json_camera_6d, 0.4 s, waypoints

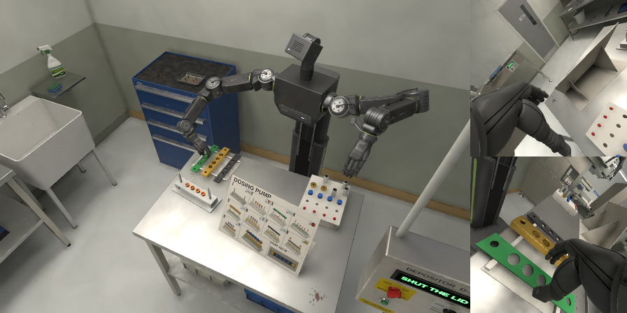R -181 -17 1754, 6 69 72, 83 36 -42, 51, tips 13 7 104, 20 71 105, 6 71 105, -9 34 55, -18 33 49. L 449 35 1174, 5 69 72, 64 -58 50, 81, tips 13 10 103, 18 -89 104, 3 -90 105, -11 -90 102, -24 -88 86. Base. Camera 2197, -5 -69 -72
{"right": {"position": [-0.181, -0.017, 1.754], "rotation": [0.548, -0.625, 0.555, 0.834, 0.359, -0.419], "gripper": 0.051, "thumb": [0.013, 0.007, 0.104], "index": [0.020, 0.071, 0.105], "middle": [0.006, 0.071, 0.105], "ring": [-0.009, 0.034, 0.055], "little": [-0.018, 0.033, 0.049]}, "left": {"position": [0.449, 0.035, 1.174], "rotation": [-0.764, -0.437, 0.475, 0.644, -0.577, 0.503], "gripper": 0.081, "thumb": [0.013, 0.010, 0.103], "index": [0.018, -0.089, 0.104], "middle": [0.003, -0.090, 0.105], "ring": [-0.011, -0.090, 0.102], "little": [-0.024, -0.088, 0.086]}, "base": [0.000, 0.000, 0.000]}

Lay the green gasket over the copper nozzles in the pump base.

{"right": {"position": [-0.176, 0.002, 1.776], "rotation": [0.527, -0.638, 0.562, 0.848, 0.349, -0.399], "gripper": 0.051, "thumb": [0.013, 0.007, 0.104], "index": [0.020, 0.071, 0.105], "middle": [0.005, 0.071, 0.105], "ring": [-0.009, 0.034, 0.054], "little": [-0.018, 0.033, 0.049]}, "left": {"position": [0.449, 0.035, 1.174], "rotation": [-0.764, -0.437, 0.475, 0.643, -0.577, 0.503], "gripper": 0.081, "thumb": [0.013, 0.010, 0.103], "index": [0.018, -0.089, 0.104], "middle": [0.003, -0.090, 0.105], "ring": [-0.011, -0.090, 0.102], "little": [-0.024, -0.088, 0.086]}, "base": [0.000, 0.000, 0.000]}
